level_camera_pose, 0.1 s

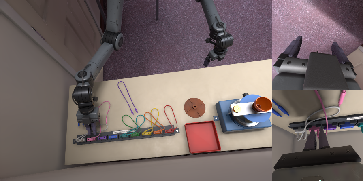R -314 804 106, -4 76 -65, 99 9 5, 14. L 375 1008 566, 0 100 0, -90 0 -44, 94. Base. Camera 1638, -12 93 35, 99 12 0
R421701276496576435599509505014 L594752391500600500410500456094 B500500500

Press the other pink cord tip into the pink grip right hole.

R422699282497575433589532532014
